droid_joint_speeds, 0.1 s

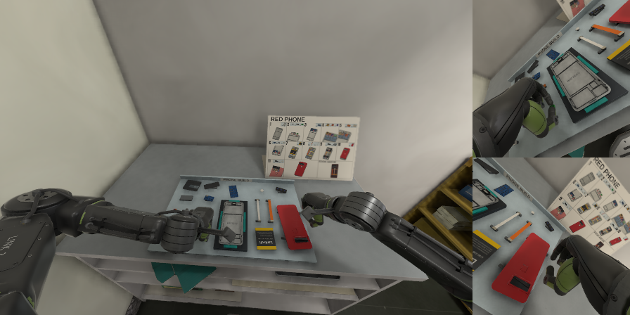R joints 34 56 -40 131 40 -82 48, 425 -214 71, 1 1 -100, 99 14 1, 5, tips 17 33 106, 18 61 108, 6 44 75, -10 40 66, -21 39 60. L joints 73 45 -98 137 30 -88 95, 371 120 34, 0 1 -100, -100 2 0, 0, tips 18 -35 106, 19 -54 108, 6 -44 68, -10 -41 61, -22 -40 55. Torso joints 377. Base. Camera 108 6 559, 79 6 -61, 7 -100 0

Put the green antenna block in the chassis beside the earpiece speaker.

[0.00, 0.00, 0.00, 0.00, 0.00, 0.00, 0.00, 0.95, 0.000, 0.000, 0.000, 0.000, 0.000, 0.000, 0.000, 0.000, 0.000, 0.000, 0.000, 0.000, 0.000, 0.000, 0.000, 0.04, -0.47, 0.21, -0.63, 0.23, 0.09, -0.10, 1.00, 0.000, 0.000, 0.000, 0.000, 0.000, 0.000, 0.000, 0.000, 0.000, 0.000, 0.000, 0.000, 0.000, 0.000, 0.000, 0.000, 0.000, 0.000, 0.00]
